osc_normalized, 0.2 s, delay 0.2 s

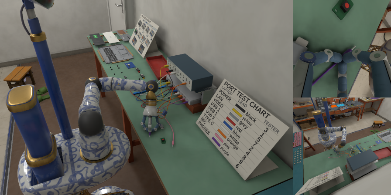R 365 78 805, -25 -49 -84, -96 1 28, 4, tips 0 -9 133, 9 5 131, -9 6 133. Base. Camera 28 -838 1722, 27 77 -57, 94 -35 -3

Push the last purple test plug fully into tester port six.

[0.000, 0.000, 0.037, 0.000, 0.000, 0.000, 1.00, 0.000, 0.004, -0.007, -0.010, -0.007, -0.009, 0.013, -0.006, -0.012, 0.000, 0.000, 0.000]
